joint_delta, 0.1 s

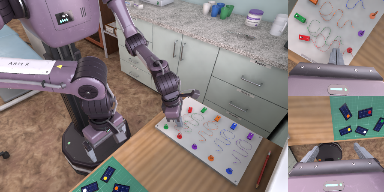R joints 83 37 -91 85 -84 -5 138, 521 -184 88, 0 0 -100, 0 -100 0, 110. L joints 30 3 -29 74 -10 -87 64, 618 95 24, 30 16 -94, 47 -88 0, 1. Torso joints 750. Camera 826 -336 611, -50 53 -69, 73 68 -1

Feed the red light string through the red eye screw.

L501496491502504495505499
